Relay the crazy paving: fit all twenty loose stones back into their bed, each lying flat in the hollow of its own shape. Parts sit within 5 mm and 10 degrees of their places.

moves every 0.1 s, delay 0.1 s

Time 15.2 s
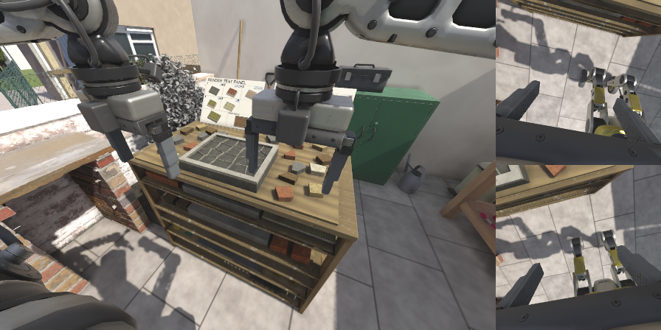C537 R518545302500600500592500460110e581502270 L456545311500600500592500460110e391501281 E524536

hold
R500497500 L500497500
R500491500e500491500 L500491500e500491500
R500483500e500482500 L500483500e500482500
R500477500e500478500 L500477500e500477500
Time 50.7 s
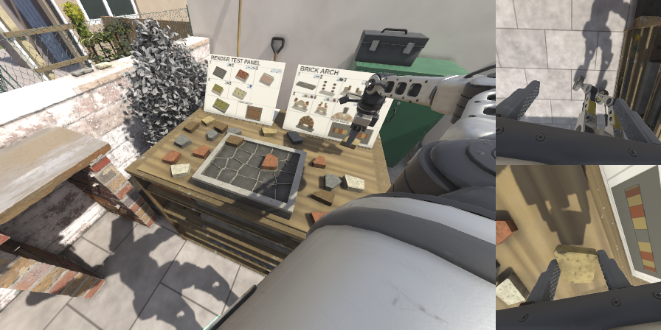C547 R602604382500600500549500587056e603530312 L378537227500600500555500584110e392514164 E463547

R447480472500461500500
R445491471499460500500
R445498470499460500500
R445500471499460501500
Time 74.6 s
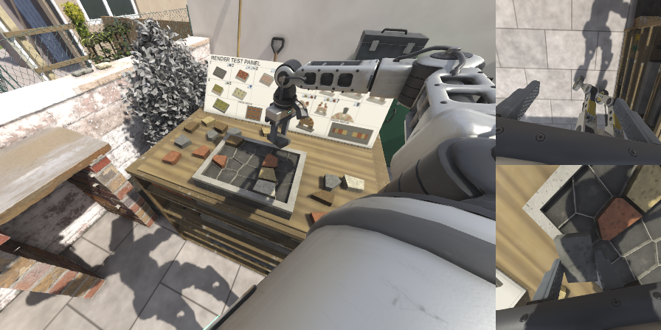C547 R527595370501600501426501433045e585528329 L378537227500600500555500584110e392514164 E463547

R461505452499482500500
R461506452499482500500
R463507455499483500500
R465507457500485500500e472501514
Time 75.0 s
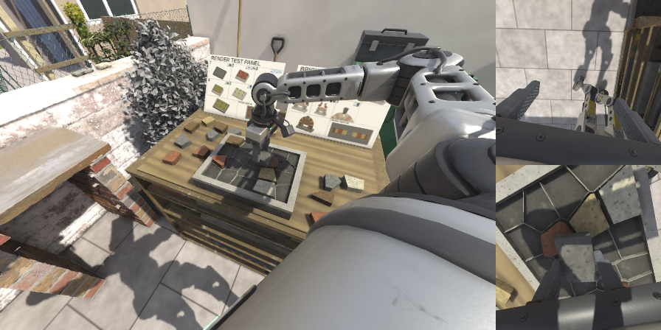C547 R510597349500600500448501415045e579529332 L378537227500600500555500584110e392514163 E463547

R472505465500488500500e475500511
R481503477499491500500e481500508
R490502488499495500500e490500504
Re497499501
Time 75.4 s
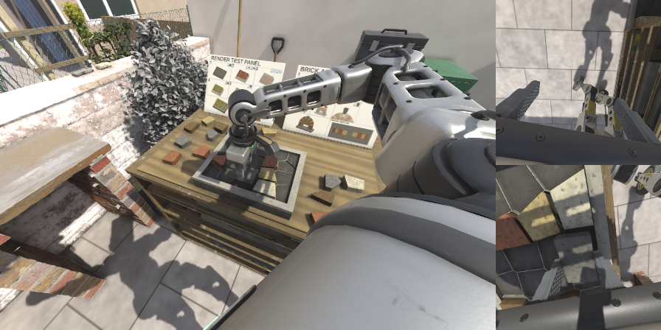C547 R497599333501600500466500406045e567529337 L378537227500600500555500584110e392514164 E463547

R500499499
hold
hold
R500503501
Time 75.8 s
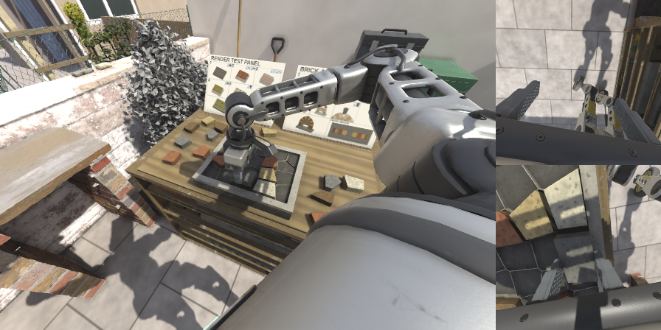C547 R497599332500600500466500406045e567529337 L378537227500600500555500584110e392514163 E463547

R500507501
R500510500
R500512500
R500511500
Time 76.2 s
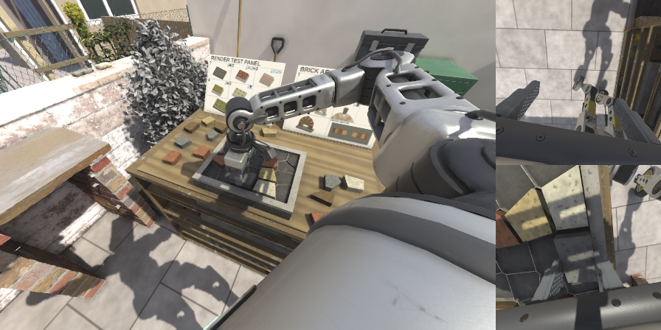C547 R497603332500600500466500406045e567530337 L378537227500600500555500584110e392514163 E463547

R500509500
R500506500
R500504500
R500502500
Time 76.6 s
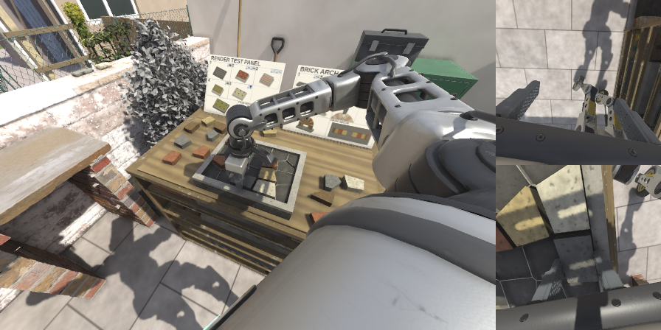C547 R497607332501600500466500406045e566532337 L378537227500600500555500584110e392514163 E463547

hold
hold
R500500500500500500510
hold
hold
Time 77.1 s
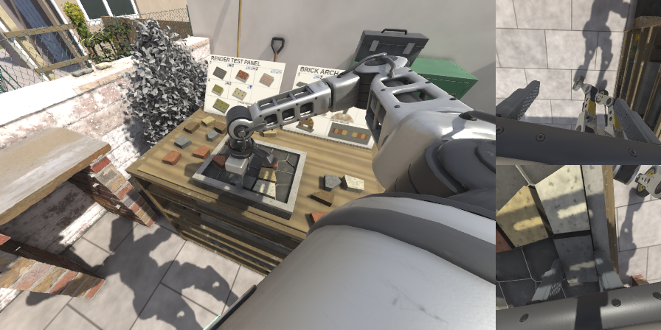C547 R497607332500600500466500406050e566532337 L378537227500600500555500584110e392514163 E463547

hold
R500498500
R501492500500501500500
R505486500500505500500
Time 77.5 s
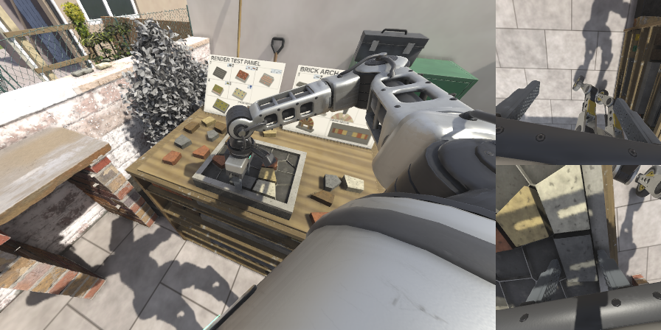C547 R497607332500600500466500406055e566532337 L378537227500600500555500584110e392514163 E463547

R514480500500514500500
R524479501500522500510
R533486501500530500500
R538493501500536500500
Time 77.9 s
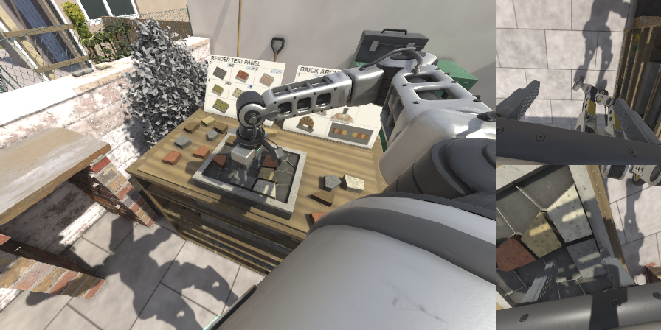C547 R507598333500600500437500422065e578530333 L378537227500600500555500584110e392514164 E463547

R540498502500538500500
R541500502500538500500
R541500501500538500500
R541500501499538500500
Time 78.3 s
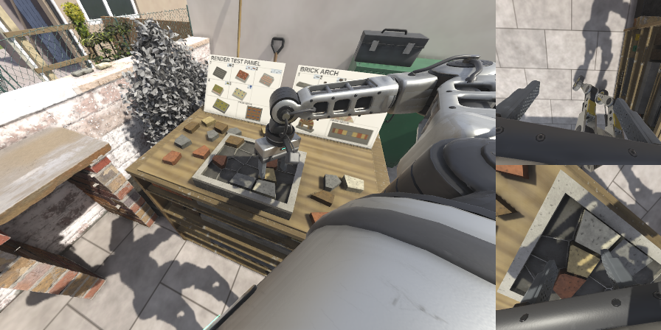C547 R523597333500600500407500463065e591530324 L378537227500600500555500584110e392514163 E463547

R541501502499538500500
R541501502500538500500e529502462
R541500501500538500500e525504461
R540500501500538500500e521504462
